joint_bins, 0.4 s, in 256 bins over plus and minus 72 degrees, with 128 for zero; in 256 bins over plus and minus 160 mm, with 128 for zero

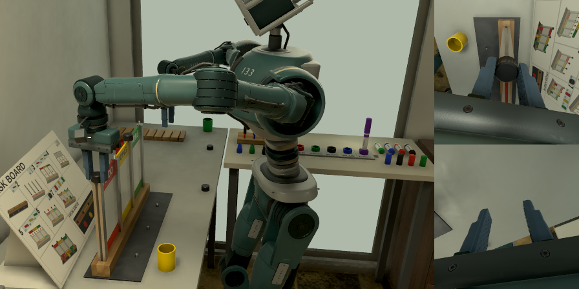R joints 114 97 -122 126 -97 85 61, 303 -405 187, 0 0 -100, -51 -86 0, 44. L joints 113 40 -117 83 -71 81 99, 532 247 283, 0 0 -100, 88 -48 0, 29. Torso joints 485. Base. Camera 449 1257 763, -19 -91 -37, -98 19 3

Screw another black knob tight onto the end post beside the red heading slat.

128 128 128 128 128 128 128 103 123 130 136 128 123 132 39 59 128 128 128 128
